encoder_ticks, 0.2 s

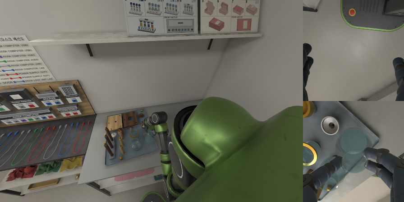R joints 33 -6 134 29 -97 144, 391 -363 924, 0 0 -100, -97 -25 0, 32, tips 0 -24 145, 12 25 146, -12 24 146. L joints -1 -55 130 0 -108 1, 73 221 742, 13 0 -99, -99 0 -13, 126, tips 0 75 145, 12 -74 147, -12 -74 147. Torso joints 601. Base. Head -47 41. Camera 88 -62 1616, 52 -55 -65, -73 -68 0
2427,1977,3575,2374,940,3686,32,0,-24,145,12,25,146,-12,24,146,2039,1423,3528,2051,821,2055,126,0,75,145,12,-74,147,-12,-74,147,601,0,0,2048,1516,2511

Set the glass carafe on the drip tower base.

2502,2050,3562,2383,881,3707,17,0,-11,140,12,13,143,-12,14,143,2037,1423,3528,2052,821,2057,126,0,75,145,12,-74,147,-12,-74,147,601,0,0,2048,1516,2511
